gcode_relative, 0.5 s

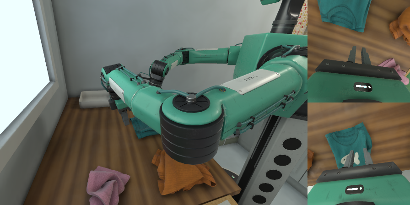R 553 106 882, 18 11 -98, 56 -83 1, 30. L 588 298 886, -14 -15 -98, -70 72 -1, 18. Base. Camera 326 785 1227, 26 -88 -41, -95 -31 8

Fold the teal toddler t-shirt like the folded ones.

T1 G91 G1 X1.5 Y-1.9 Z-0.7 A0.1 B0.1 C0.0 S30.1
T2 G91 G1 X1.5 Y-1.9 Z-0.4 A0.1 B0.1 C0.0 S17.6
M100 (base) 0.7 -1.2 -0.1
